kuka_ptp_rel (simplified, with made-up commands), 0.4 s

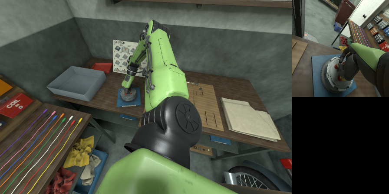R joints -62 117 74 55 46, 392 -471 94, 1 -4 -100, 20 98 -3, 0, tips 13 36 107, 21 55 109, 7 44 69, -10 42 62. Torso joints 763. Base. Head -66 52. Camera 79 -68 661, 25 -56 -79, -91 -41 0

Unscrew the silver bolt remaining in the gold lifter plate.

PTP_REL {A1 -0.05, A2 -0.08, A3 0.04, A4 0.01, A5 -0.10}
SET_thumb({thumb_x -9.0, thumb_y -13.6, thumb_z 5.4})
SET_index({index_x 7.2, index_y 12.0, index_z 5.4})
